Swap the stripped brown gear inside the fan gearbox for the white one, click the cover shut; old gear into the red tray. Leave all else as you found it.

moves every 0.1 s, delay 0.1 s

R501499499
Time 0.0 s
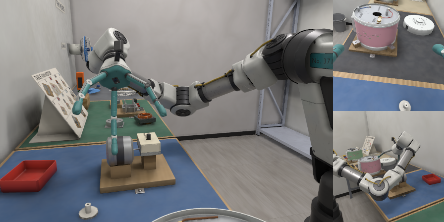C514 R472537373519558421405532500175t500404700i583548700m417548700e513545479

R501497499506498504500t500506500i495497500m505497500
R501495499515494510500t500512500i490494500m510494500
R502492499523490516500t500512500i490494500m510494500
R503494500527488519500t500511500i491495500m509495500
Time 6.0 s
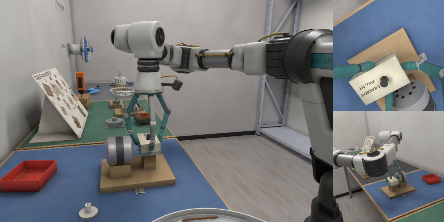C514 R484562414500600500427500432056t500465698i527516699m469519699e515506496

R502489499
R501487499
R501481499e500490500
R502474496
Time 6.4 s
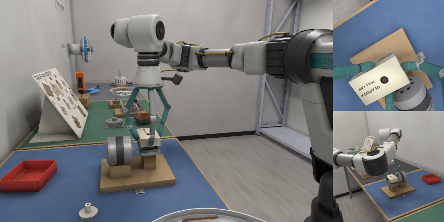C514 R484558414500600500427500432055t500465698i527516699m469520699e514505496

R504470492
R508475479i467481488m534476488
R512484462
R517498447501500500500e472488466
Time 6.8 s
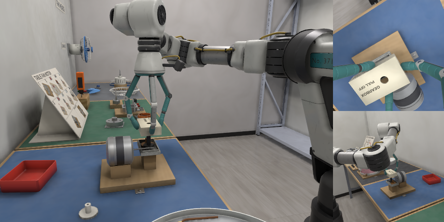C514 R486549410500600500427499432055t500465698i527516699m469519699e512500493

R519511440e470490459
R519524441e473498459
R519535445500500501500
R516544452
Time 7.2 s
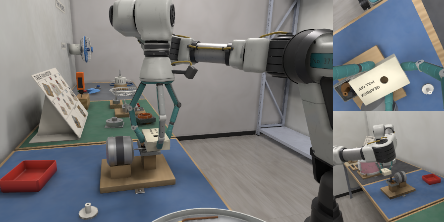C514 R491554391500600501427500432055t500465698i527516699m468519699e501497478

R514552460
R511555471
R507554482
R505544490
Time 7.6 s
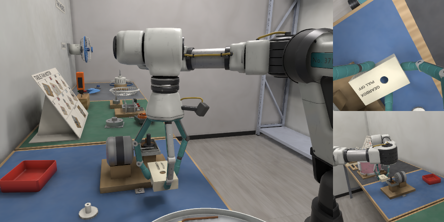C514 R495572377499600501427500432055t500465698i526516699m468519699e494505465

R503532496
R502518498
R501508500500500501500
hold
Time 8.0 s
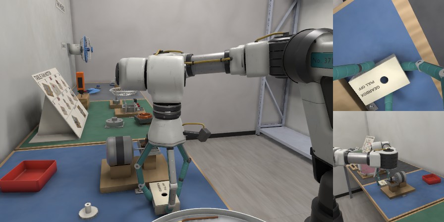C514 R496583376499600501427500432055t500465698i526516699m468519699e494512464

hold
Rt500525494i469482489m532477489
R500500499t500512498i485491496m516489496
R500499499t500499500i500500501m500500501
Ri501501500m499501500
R501498499t500499500i501501500m499501500
Rt500499500i501501500m499501500
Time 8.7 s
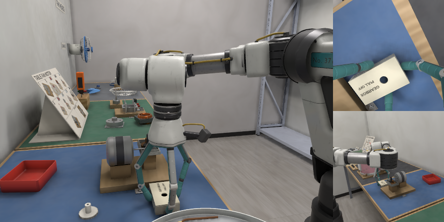C514 R496583376498600501427499432060t500463698i528517699m466520699e494512464

R501495499t500498500i502501500m498501500
R501488500500501500500
R501480500499503501500i502501500m499500500
R501472502498509501500i504502500m501499500
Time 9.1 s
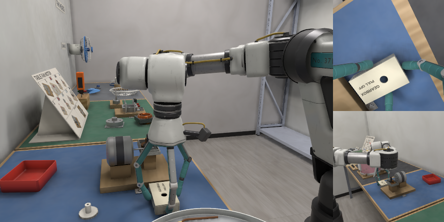C514 R496582376498600501427499432064t500461698i530518699m465521699e494512464

R500468505497514502500t500499501i504502500m501499500
R499468508497519502500
R499471510497520502500i502501500e507484519
R499475512497521502500
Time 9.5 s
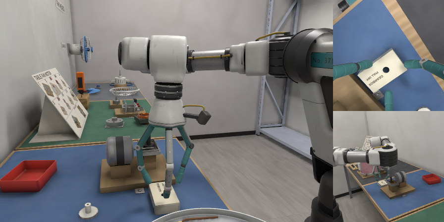C514 R495572377496600498418495443067t500460699i534520699m465521699e495507467

R498477513496522503500
R499480514496522503500
R498482514496522503500
R498483515496522502500
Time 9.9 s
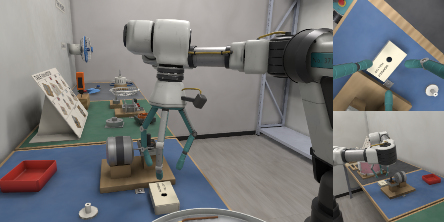C514 R494564382492600495406491467068t500460699i535520699m465521699e498503473

R498485515496522502500
R498486516496522502500
R497486516497522503500
R497487516497522503500
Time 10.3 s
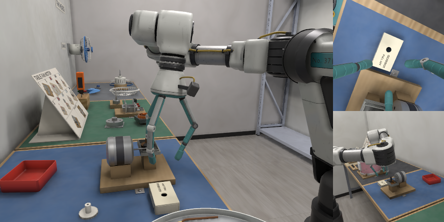C514 R493558387488599492401487494068t500460699i535520699m465521699e502501480

R497488516496522503500
R497489517496522503500
R497489518496521502500
R497490518496521502500
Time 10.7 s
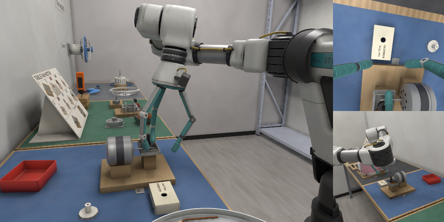C514 R491554393482598492404484521068t500460699i535520699m465521699e506499486

R497491518496522502500
R497491519496522503500
R497492520497522503500
R496492521497521503500e519495521
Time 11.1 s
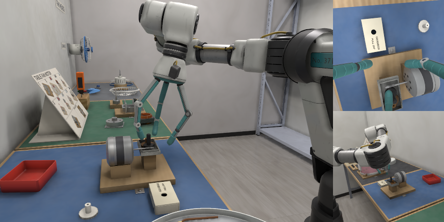C514 R489551401477597492415483549068t500460699i535520699m465521699e513498493

R495493523497521503500
R495494525496521503500
R495496527496521502500
R495501524497518502500
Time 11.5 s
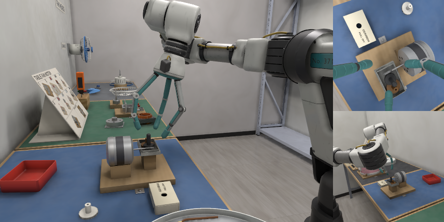C514 R487549408472596494428483568068t500460699i535520699m465521699e517497498

R496505519498514501500
R498505511499509501500
hold
hold
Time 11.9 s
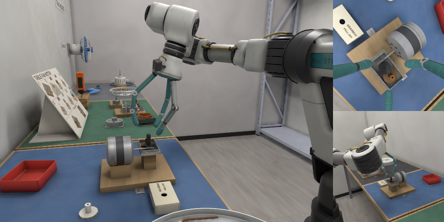C514 R485550416470595497442485580068t500460699i535520699m465521699e523498504

hold
R501502499500499500500t500503500i498499500m502498500
R501504499t500508500i493496500m507495500
R500507499t500512500i490494500m510494500
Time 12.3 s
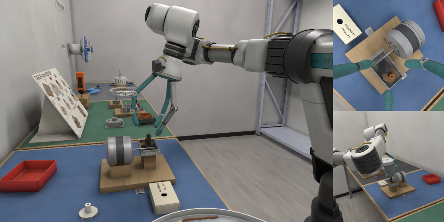C514 R485551417469595497443485581066t500461699i534520699m466520699e524498504

R499509499t500512500i490494500m510494500
R499511499t500512500i490494500m511494500
R499513499t500501500i500499500m501499500
R499512499t500504499i495497499m506497498
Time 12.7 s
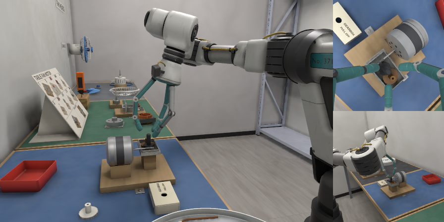C514 R484555417470595497443485581034t500478699i521512699m480512700e524500504

R500511498t500502500i499499500m502499500
R500506499t500504500i497498500m504498500
Rt500502501i497499501m502499501
R501500499t500499500i501501500m499500500
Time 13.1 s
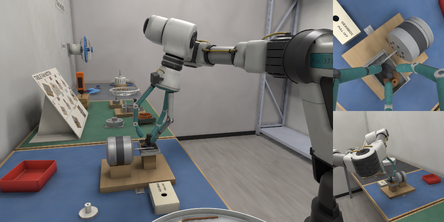C514 R484558416470595497443485581030t500479699i520511699m482510699e524501504

Rt500504499i495497499m505497499
Rt500501500i498499500m501500500
Rt500503499i496498499m504498499
Rt500502501i499499501m502499501
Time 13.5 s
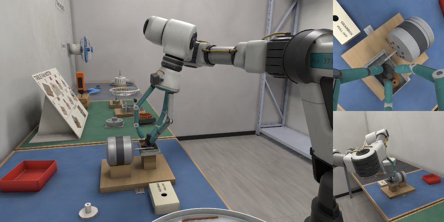C514 R484559416470595497443485581022t500482699i516509699m485509699e524501504

Rt500504501i497498501m503498501
Rt500503501m503498501
Rt500505500i496498500m504497500
Rt500506500i495497500m505497500
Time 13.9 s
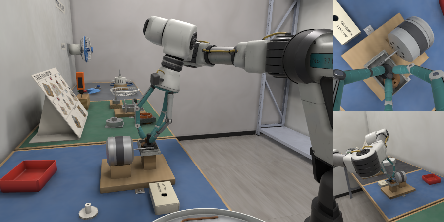C514 R484559416470595497443485581015t500486700i513508700m489507700e524501504

Rt500506500m505497500
Rt500502499i499499499m502499499
Rt500505498i493496497m507496497
Rt500507496i490494495m510494495
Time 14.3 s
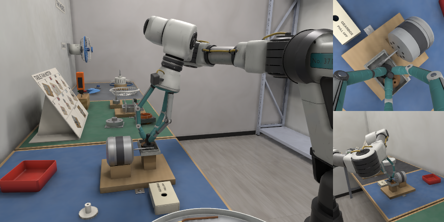C514 R484558416470595497443485581010t500489700i511507700m491506700e524501504

R501498499t500507497i491495496m509494496
R501492499
R501485500
R502477505500501500500
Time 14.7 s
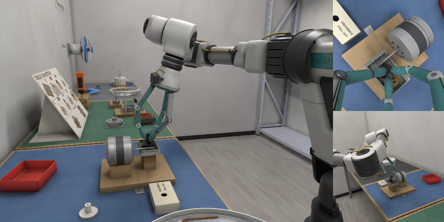C514 R484557417470595497443485581008t500490699i510506699m491505699e524501504

R502473513500503500500
R504480529500506499500
R506492544500510497500
R506509554500513496500
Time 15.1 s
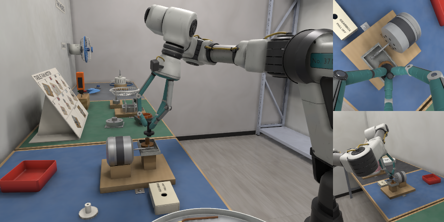C514 R485550423470595498446485583008t500490699i510506699m491505699e528499507

R507523556500515496500
R506537551501515496500
R505546543501514496500
R503550530501512496500
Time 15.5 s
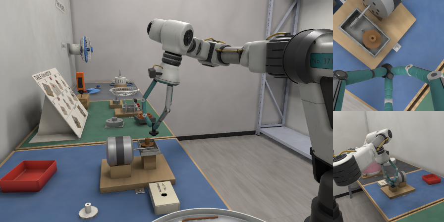C514 R487559442475597502461488591008t500490699i510506699m491505699e545501517

R502548519500510497500
R502537508
R502525503500503500500
R502512499
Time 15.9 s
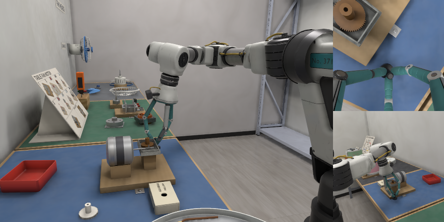C514 R488575449479598505471489595008t500490699i510506699m491505699e552503519

R501505499
hold
hold
hold
R501498498t500505499i494497498m506495497
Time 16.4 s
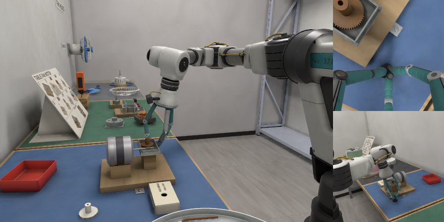C514 R488578450479598505471489595008t500490699i510506699m491505699e552504519

R501497498t500502499i498499499m502498499
Rt500499500i501500500m500501500
R501497499t500499500i501501500m499501500
R501497499t500498500i501501500m498501500
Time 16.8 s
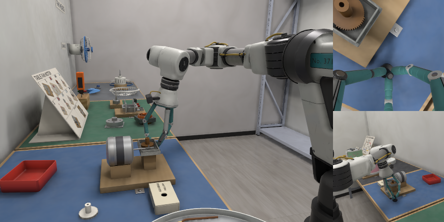C514 R488577449479598505471489595011t500489699i511506699m491506700e552504519

R501495499t500498500i502501500m498501500
R501488499t500494500i505503500m494503500
R501479498500499500500i504502500
R500466492500496501500t500496500
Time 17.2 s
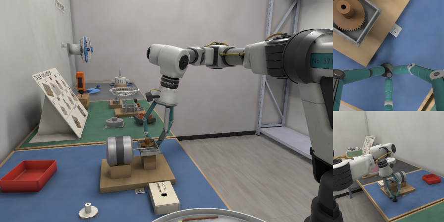C514 R488575449479598505471489595020t500484699i515509699m486508700e552504519

R499457483500492503500
R496456469501489504500e477492492
R494461457501486505500e466491486
R492472448501485505500
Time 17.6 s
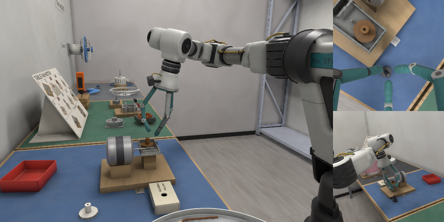C514 R486561443475597503462488592024t500482699i516509699m484509700e548502518

R492485446501486505500
R494501455500490504500
R496512468500493503500
R499517483
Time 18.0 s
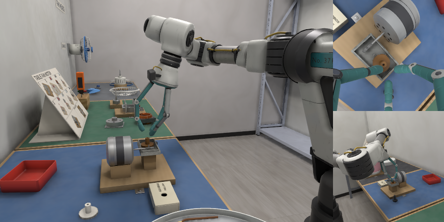C514 R483557425470595500450484585024t500481699i516509699m484509700e532500510

R501516493
R501511498
hold
hold
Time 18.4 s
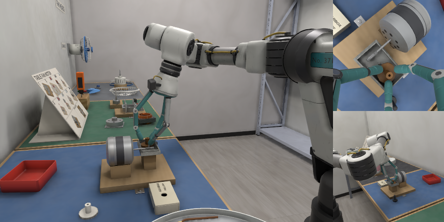C514 R482563423469595499448484584024t500481699i516509699m484509700e529502508

hold
hold
Rt500504500i497498500m505497500
hold
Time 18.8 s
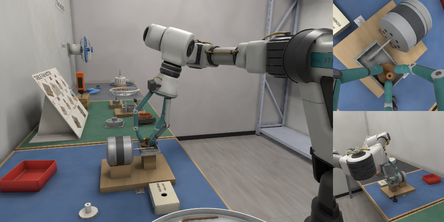C514 R482563423469595499448484584024t500482699i516509699m484509700e529503508

Rt500504500i497498500m505497500
Rt500504500i496498500m505497500
Rt500504500m505497500
Rt500504500i497498500m501500499
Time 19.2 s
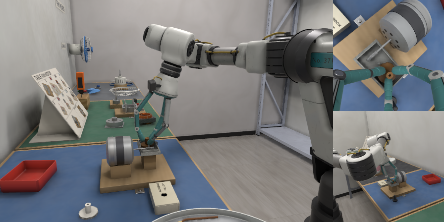C514 R482563423469595499448484584012t500488699i511507699m490506700e529503508

Rt500501500i499500500m503498499
Rt500504499i494497498m508495497
Rt500504498
hold
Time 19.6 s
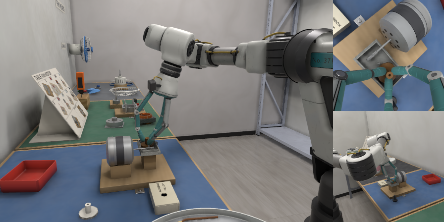C514 R482563423469595499448484584009t500489699i510506699m491505700e529503508

R501495499
R501488499
R498478498
R493469497500499500500
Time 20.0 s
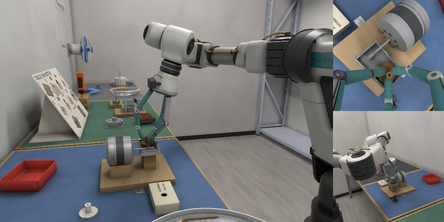C514 R482561423469595499448484584009t500489699i510506699m491505700e529502508

R479465493500499499500
R463467489e479489484
R448474486500499498500e472491477
R440483484500498498500e470495474
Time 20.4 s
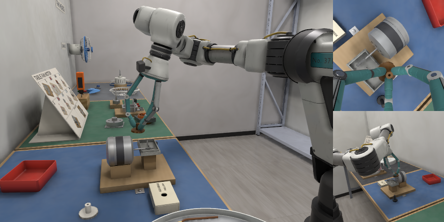C514 R474550421470595498447485583009t500489699i510506699m491505700e525499504

R436491483500498498500e470498472
R435498483501498499500i495496498
R435503483501498499500t500505498i494496497m507495497
R436507483500498499500t500506498i493495497m508494497
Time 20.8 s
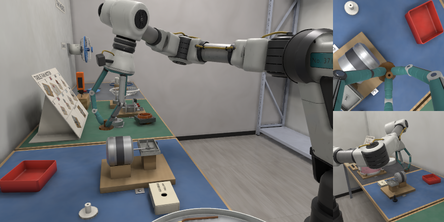C514 R448548414474597498444486582009t500489699i510505699m492505700e510497491

R436511483500498499500
R437514484500498499500
R438518484500498499500
R439522484500498499500
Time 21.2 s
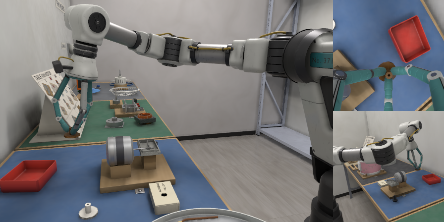C514 R428552409477597497442488581008t500489699i510505699m492505700e502498480

R442527485
R448532486501499500500
R459533489501499501500
R474530493
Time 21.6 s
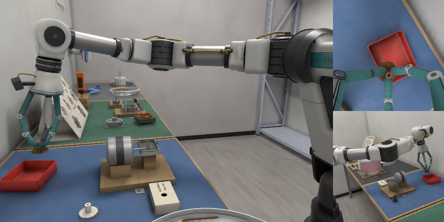C514 R408562405479598497440489580008t500489699i510505699m492505700e494501464

R488521496500499501500
R497511498t500505498i495497498m506495497
Rt500504499i497497499m505495498
hold
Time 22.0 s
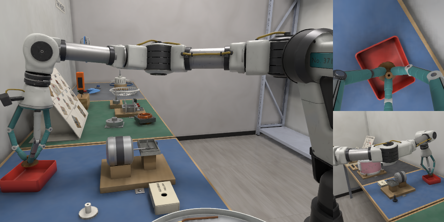C514 R403569403479598497440489579008t500489699i510505699m491505700e491504457

hold
Rm505496498
R501503500
R501510500
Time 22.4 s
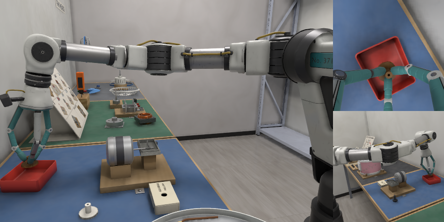C514 R403569403478598497440489579009t500488699i510505699m491504700e492505458

R501519500
R501525500
R501525500
R502520500
